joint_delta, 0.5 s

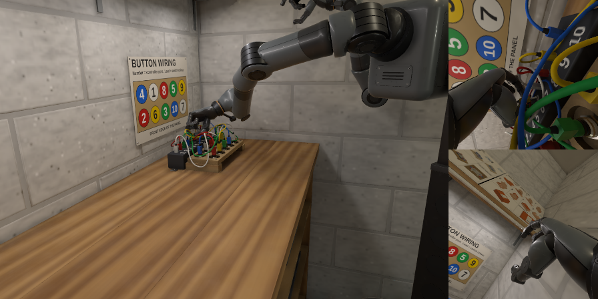R joints 46 -1 -23 128 4 -75 18, 532 58 1401, 68 46 -57, 47 33 82, 43, tips 17 6 119, 27 87 120, 6 44 75, -13 40 67. L joints 65 48 -93 66 32 -81 75, 677 426 944, -24 62 -75, -84 -52 -16, 0, tips 16 -35 108, 25 -56 110, 6 -45 63, -14 -43 56. Torso joints 743. Base. Camera -442 959 1226, 82 -50 -27, -53 -85 -2

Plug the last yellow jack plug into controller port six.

R500500500499500500500501t500500500i500500499m500500500r500500500 L495498498490498509499500t503488494i499512492m500500500r500500500 B500500500
